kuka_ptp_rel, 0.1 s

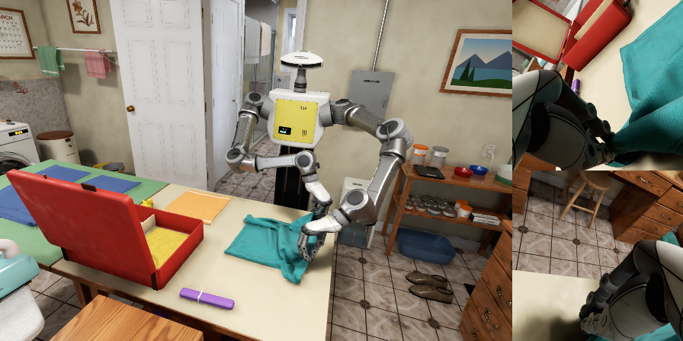R joints 58 7 -63 97 43 -80 30, 533 199 910, -7 -12 -99, 50 86 -14, 0, tips 17 41 135, 25 54 135, 9 53 137, -11 47 60. L joints 81 49 -118 65 11 28 61, 786 197 908, 28 -9 -96, -26 95 -16, 0, tips 17 -41 135, 28 -55 136, 7 -56 136, -11 -51 131. Torso joints 752. Base. Camera 1495 225 1497, -88 -27 -40, -31 95 4

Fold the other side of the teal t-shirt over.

R: PTP_REL {A1 -0.01, A2 0.01, A3 -0.01, A4 0.06, A5 -0.02, A6 -0.02, A7 0.03}
L: PTP_REL {A1 0.00, A2 0.10, A3 0.04, A4 0.12, A5 0.00, A6 0.03, A7 -0.03}
